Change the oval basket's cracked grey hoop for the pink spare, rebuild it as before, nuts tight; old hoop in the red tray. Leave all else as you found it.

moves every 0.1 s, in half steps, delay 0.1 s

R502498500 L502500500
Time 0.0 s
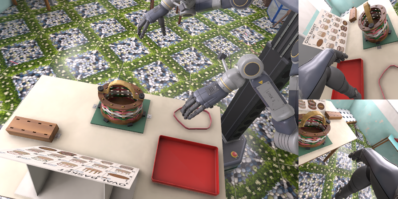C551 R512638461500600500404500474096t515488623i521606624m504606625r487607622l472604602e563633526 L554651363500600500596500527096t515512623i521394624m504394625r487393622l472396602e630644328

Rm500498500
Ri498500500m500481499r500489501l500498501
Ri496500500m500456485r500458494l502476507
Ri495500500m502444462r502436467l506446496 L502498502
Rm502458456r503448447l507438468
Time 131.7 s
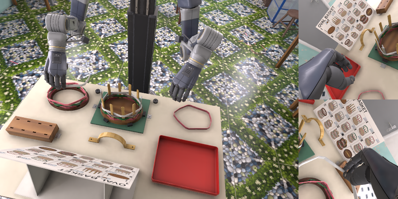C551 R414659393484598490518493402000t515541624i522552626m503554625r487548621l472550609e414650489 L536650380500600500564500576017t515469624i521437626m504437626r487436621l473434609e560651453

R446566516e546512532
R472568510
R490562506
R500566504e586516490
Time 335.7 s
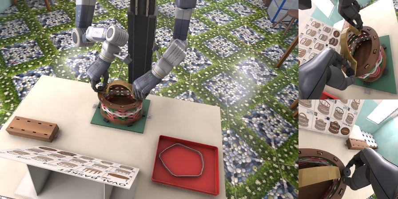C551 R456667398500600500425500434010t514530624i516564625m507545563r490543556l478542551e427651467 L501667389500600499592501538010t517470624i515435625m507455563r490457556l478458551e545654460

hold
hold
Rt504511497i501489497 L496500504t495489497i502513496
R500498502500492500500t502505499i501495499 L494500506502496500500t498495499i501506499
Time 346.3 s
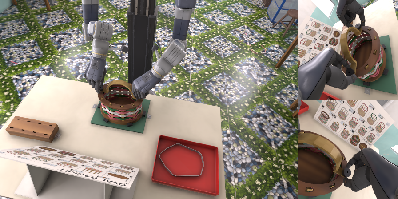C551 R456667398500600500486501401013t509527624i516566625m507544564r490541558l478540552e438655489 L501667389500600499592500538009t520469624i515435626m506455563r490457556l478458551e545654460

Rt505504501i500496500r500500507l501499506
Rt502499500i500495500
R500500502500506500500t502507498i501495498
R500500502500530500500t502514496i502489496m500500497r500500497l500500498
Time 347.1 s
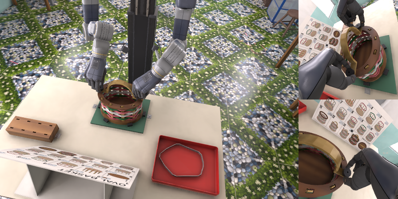C551 R456667398500600500458500409008t508530624i516563625m507544571r490540563l479539557e429653479 L501667389500600499592501538009t519469624i515435626m506455563r490457556l478458551e545654460

R498498502500570500500m500500497r500500497l500500498
R498498502500546500500t512517495m500500497r500500497l500500498
R498498504
Rt514518496m500500497r500501497l500501498
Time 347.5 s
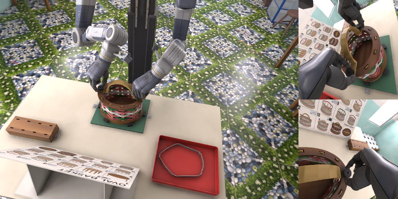C551 R456667398500600500426500433008t506530623i516562625m507544567r490540559l479540554e427651467 L501667389500600499592501538009t519469624i515435625m506455563r490457556l478458551e545654460

R498498504500502500500
Rt515518495i501487496m500500497l500501498
Rt516518495r499501499 Lt498483495i503518494
Rt512514497i500490497
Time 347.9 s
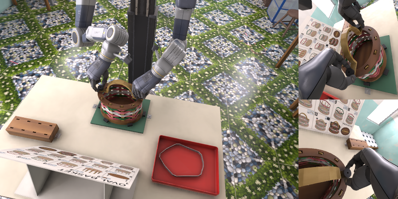C551 R456667398500600500426500433009t507530624i516562625m507544564r490541557l479541552e427651467 L501667389500600499592501538009t519469624i515435625m506455563r490457556l478458551e545654460

Rt504505499i500496499m500500501r500501500l500500501
R502500502500494498500t498499500i501500500r501499501
R502500502500468500500t497497500i501502500
R502500502500442500500t499496500i501502500
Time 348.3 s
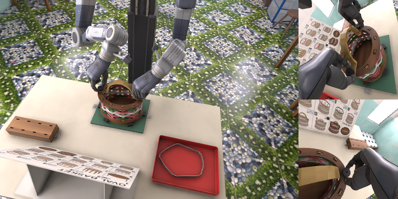C551 R455667398500600500429500430010t507529624i516564625m507544565r491541558l478541552e427652470 L501667389500600499592500538009t520469624i515435625m506455563r490457556l478458551e545654460

R500500504500430500500t499496500i500503500
R500498504500426500500t500498500i500500499
R500498502498426500500m500500501
R498498500498432500500t509506501i499498501m499500510r499500508l501498507
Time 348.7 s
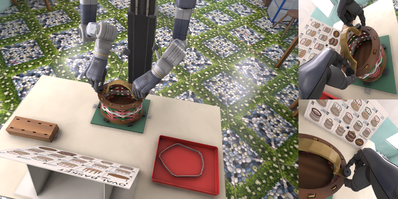C551 R456667399500600501473501404015t507525624i516566625m507544565r491541558l478541553e435654487 L501667389500600499593500538009t520469624i515435625m506455563r490457556l478458551e545654460

R498498502498458500500i500492501
R498498502498484500500t507506501 Lt495483494
Rt503505499i500498499m500500502r500500502
R500500504500506500500t503513496i501493496m500500497r500500498l500500498
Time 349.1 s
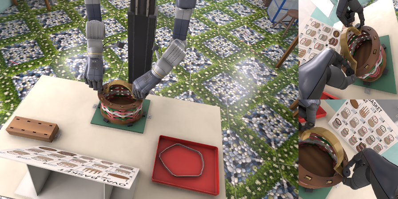C551 R456667398500600500499500400012t513527625i515564626m506544574r490540565l479539559e439654490 L501667389500600499593500538009t520469624i515435625m506455563r490457556l478458551e545654460

R500502504500532500500t503519493i502487494r500500497
R502500504502558500500i502486495l501500497e452498462
R502500502500570500500t504518495i502485496m500500497r500500497l501501497
R498500500500574500500i502484495m500500497r500500497
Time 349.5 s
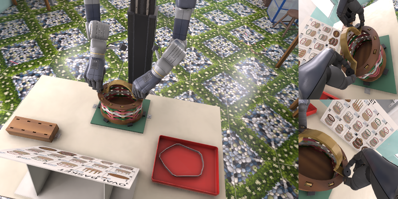C551 R456667399500600501477501403009t510530624i516564625m506544572r490540563l479539557e435654487 L501667389500600499592500538009t520469624i515435625m506455563r490457556l478458551e545654460

R498498502500576500500t508517496i502485495m500500497l500500498
R498498502500572502500t510517496m500500497r500500497l500500498
R500496502500546502500t513517496m500500497l500500498
hold
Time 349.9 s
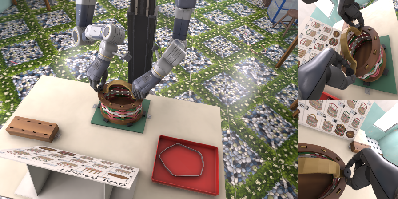C551 R456667398500600500428500431007t505531623i517562625m506544567r490540559l479540554e427651467 L501667389500600499593500538009t520469624i515435625m506455563r490457556l478458551e545654460

R498498504t516517496i500487496m500500497r500501498l500501498
hold
Rt517518495m500501497
Rr500501499l500501499
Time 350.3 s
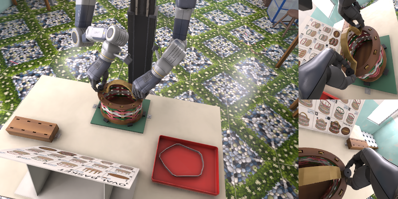C551 R456667398500600500426500433007t505531623i517562625m506544564r490541557l479541552e427651467 L501667389500600499592501538009t520469624i515434626m506455563r490457556l478458551e545654460

Rt518517495i501488496 Lt494484495
R498500502 L496504508
R498502502t513513497i500491497 L496506508t496489497i503513497
Rt504504499i500497499 Lt499496499i501504499
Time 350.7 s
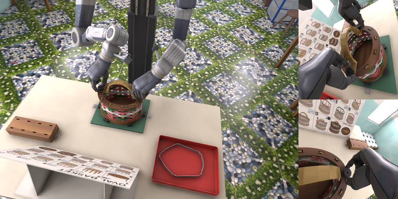C551 R456667398500600500426500433008t507531624i517562625m506545563r490542557l478541551e427651467 L501667389500600499592501538009t519469624i515434625m506455563r490457556l478458551e545654460

R498502504t499500500i500501500 Lt500501500i500499500
Rt499498500i500502500 Lt500502500i500498500
Rt500497500i500503500 Lt500503500i500497500
Rt500496500i499504500 Lt500504500i500496500
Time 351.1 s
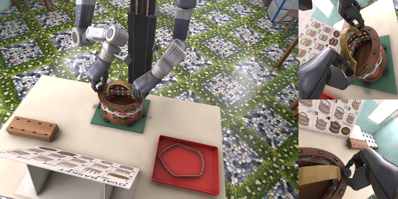C551 R456668398500600500426500433011t505529623i517565625m506545563r490542557l478541551e427651467 L501668389499600499593501538012t519471624i515433626m506455563r490457556l478458551e545654460

R500500502t505493500i499507500m500499505r500500503l500498504 Lt498506500i500495500m500501505r500502504l500501504
Rt507495501i499505501m500499506r500499504l500499503 Lt497505500i501495500m500501506r500501504l500501503
Rt507497501i499502501m500500506r500499507l501498506 Lt497503500i501495500m500500506r500502507l501502506
Rt505499500i499500500m500500506 Lt498501500m500500506l500500503
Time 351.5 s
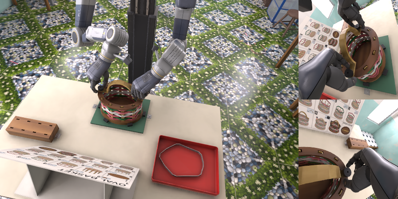C551 R456668399500600500425500433020t511523624i516571625m506544568r490541560l478540554e427651467 L500668390499600500593501537019t517476624i515429625m506456567r490459559l478459554e545654460

R500494502t503500500m500500505r500499504l501499504 L498498504t498501500m500500505r500500504l500500503
R500474502m500499504r500500502 L498476504m500501504r500500502l500500502
R500450502m500500502r500500502l500500502e512496476 L500452504r500500502
R496446504498500498500e542508498 L506448502i500501500m500500501r500500502
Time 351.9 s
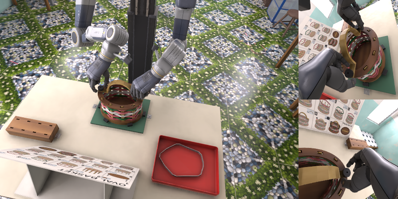C551 R456664398500600500425500433020t514522624i515571625m506543573r491540565l479539559e428650464 L500664390500600500593500537021t515477624i515425625m506457573r490459564l478460558e544654457

R490456508m500500501e560514520 L512456502i500503500r500500502l501500501
R484462512e562512524 L518458502
R466458522500490502500e536508528 L538454502500490500500i500503500
R444454532500478502500 L562450502502476500500l500501501
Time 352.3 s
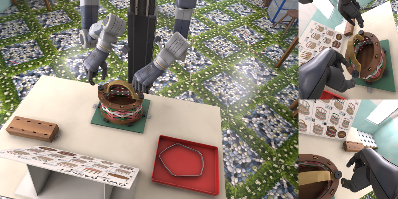C551 R454655399501600500426500433020t514522624i515571625m506543574r490541566l479539560e437652467 L503656390500600500593500537020t515477624i515427625m506456574r490459566l479460559e544653453

R426448538500472500500 L576446504502472500500
R422446542500472500500 L582446506500472498500
R438456536500476502500 L570456504500478498500
R458470524500484502500 L548470502500486498500e522492478
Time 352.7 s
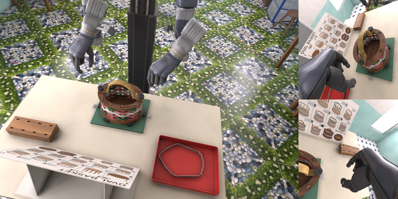C551 R438643408501600500441500419020t514522624i515571625m506543574r490541566l479539560e437654474 L520643390500600500583500556020t515478624i515429625m506456574r490460566l479461560e546652448

R468478518500488500500e504500496 L536476500500490498500e540492482
R472480516500490500500e520500494 L532480502502490500500e548490488
R486488512e520500496 L520488502e532494494
R496496506
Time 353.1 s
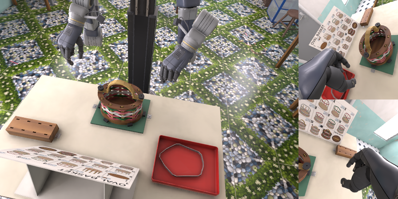C551 R431639411501600500448500415020t514522624i515571625m506543574r490541566l479539560e438654473 L527639390500600501578499562020t515478624i515429625m506456574r490460566l479461560e553651445

R498500502
hold
hold
hold
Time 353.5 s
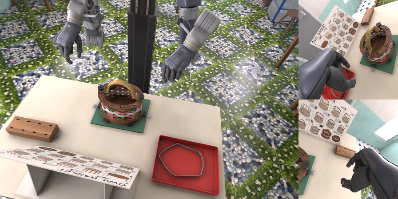C551 R431639412500600500448500414020t514522624i515571625m506543574r490541566l479539560e439654473 L528638390500600501578499562020t515478624i515429625m506456574r490460566l479461560e555650445

hold
hold
hold
hold
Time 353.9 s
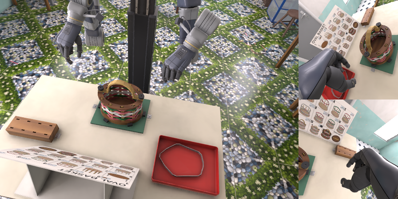C551 R431639412500600500448500414020t514522624i515571625m506543574r490541566l479539560e439654473 L528638390500600501578499562020t515478624i515429625m506456574r490460566l479461560e555650445

hold
hold
hold
hold
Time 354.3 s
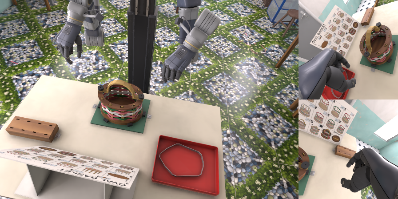C551 R431639412500600500448500414020t514522624i515571625m506543574r490541566l479539560e439654473 L528638390500600501578499562020t515478624i515429625m506456574r490460566l479461560e555650445

done
